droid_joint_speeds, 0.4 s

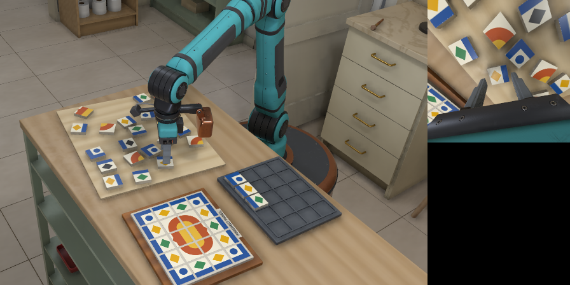R joints -12 11 93 -1 77 -132, 747 130 910, 0 0 -100, -58 -81 0, 53. Camera 1524 989 1824, -60 -53 -60, -71 70 9

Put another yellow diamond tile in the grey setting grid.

[0.01, 0.02, 0.08, 0.00, -0.10, 0.00, 0.52]
